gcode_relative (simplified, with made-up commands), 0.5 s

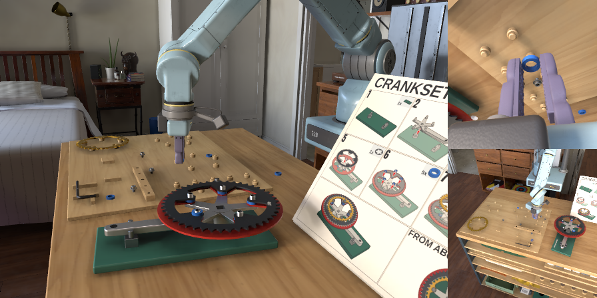R 634 106 904, 1 -1 -100, -36 -93 0, 16. Base. Camera 822 866 1156, -34 -89 -29, -93 35 1

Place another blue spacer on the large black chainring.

G91 G1 X-6.4 Y119.7 Z16.4 A0.2 B0.2 C-3.6 S9.3
